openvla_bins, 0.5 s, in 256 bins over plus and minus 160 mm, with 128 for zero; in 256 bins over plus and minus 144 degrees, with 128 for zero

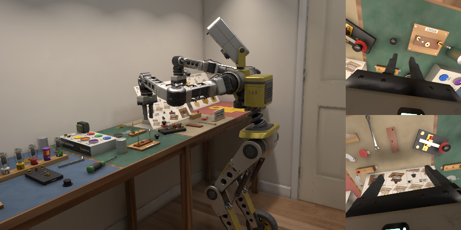R 41 -131 1963, 4 98 22, -56 20 -81, 110. L -133 10 1689, 6 98 21, -62 20 -76, 32. Base. Camera 501, -4 -98 -21

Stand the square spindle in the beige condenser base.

128 128 128 128 128 128 255 61 131 201 128 127 128 74 128 128 128
